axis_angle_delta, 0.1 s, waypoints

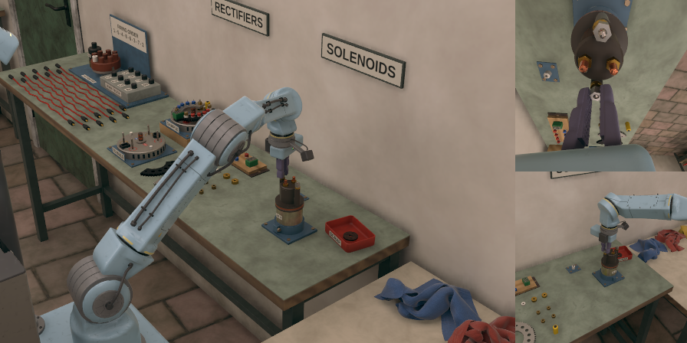R 652 116 167, 0 0 -100, -95 -32 0, 11. Camera -399 -1164 1080, 53 70 -48, 79 -61 -1

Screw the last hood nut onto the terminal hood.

position: 0.0 0.3 -0.1; rotation: -0.01 0.00 -1.00 31.0; gripper: 0.7
